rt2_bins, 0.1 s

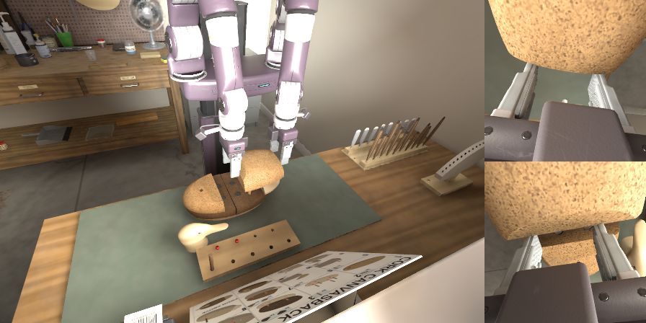R 375 -146 165, -1 -1 -100, 100 -3 0, 61. L 381 27 169, -1 3 -100, -100 2 1, 60. Base. Camera 869 -335 644, -69 32 -65, 39 92 4

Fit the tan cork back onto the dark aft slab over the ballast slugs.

0 128 125 124 128 128 128 92 128 125 124 128 128 128 94 128 128 128
